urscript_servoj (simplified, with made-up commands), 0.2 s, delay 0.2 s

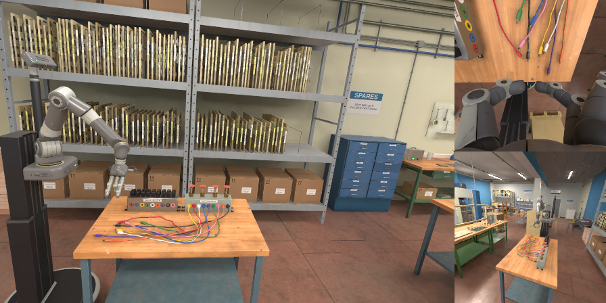R joints 50 31 42 119 160 -53 -57, 492 -126 255, -6 -5 -100, -7 -100 5, 16, tips 0 -21 157, 30 125 157, 0 18 160, -30 125 157. Torso joints 978. Base. Camera 862 -1673 925, 18 95 -24, 98 -17 8
servoj([0.8746, 0.5394, 0.7401, 2.0734, 2.7940, -0.9325, -1.0027])
rq_move(228)
set_thumb([0.000, -0.021, 0.157])
set_index([0.030, 0.125, 0.157])
set_middle([0.000, 0.018, 0.160])
set_ring([-0.030, 0.125, 0.157])
set_torso([0.978])
set_base([0.000, 0.000, 0.0000])

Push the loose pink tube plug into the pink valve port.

servoj([0.8426, 0.6940, 0.7336, 2.0147, 2.6521, -0.9186, -0.7335])
set_index([0.030, 0.125, 0.156])
set_torso([0.977])
set_base([0.000, 0.000, -0.0003])
